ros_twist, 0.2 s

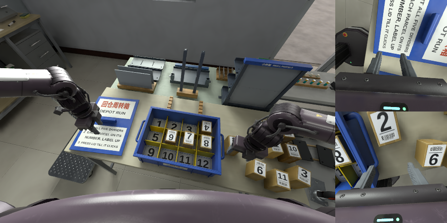R 318 -313 920, 0 0 -100, -37 -93 0, 72. L 433 323 963, 0 0 -100, 100 0 0, 40. Base. Head 0 54. Camera 128 -1 1513, 58 0 -81, 0 -100 0

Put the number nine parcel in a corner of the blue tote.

right_twist: {linear: {x: -0.091, y: -0.226, z: -0.011}, angular: {x: 0.02, y: 0.00, z: -0.11}}
right_gripper: {position: 0.072}
left_twist: {linear: {x: 0.000, y: 0.000, z: 0.000}, angular: {x: 0.00, y: 0.00, z: 0.00}}
left_gripper: {position: 0.040}
cmd_vel: {linear: {x: 0.000, y: 0.000}, angular: {z: 0.00}}
head: {pan: 0.00, tilt: 0.00}
